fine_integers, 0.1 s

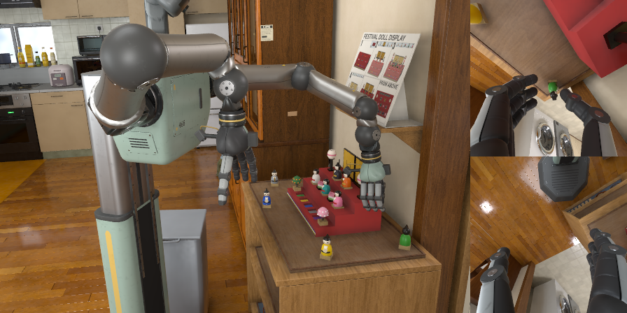R 337 -186 369, 0 0 -100, 0 100 0, 126, tips 0 -75 145, 23 74 147, 0 74 147, -23 74 147. L 644 288 158, 19 0 -98, 26 96 5, 37, tips 0 28 145, 23 -26 147, 0 -26 147, -23 -26 147. Base. Camera 675 -1021 727, -35 88 -30, 93 36 -4
33694,-18645,36931,2,-31395,24,12610,0,-7533,14508,2303,7364,14674,0,7364,14674,-2303,7364,14674,64365,28758,15805,3988,29249,445,3661,0,2823,14533,2303,-2633,14657,0,-2609,14659,-2303,-2619,14652,0,0,0

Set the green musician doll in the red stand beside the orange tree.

33719,-18654,36917,2,-31404,9,12610,0,-7529,14510,2303,7361,14675,0,7361,14675,-2303,7361,14675,69723,29042,13792,4857,29082,185,3670,0,2835,14541,2303,-2651,14655,0,-2653,14658,-2303,-2634,14648,6,-3,-1
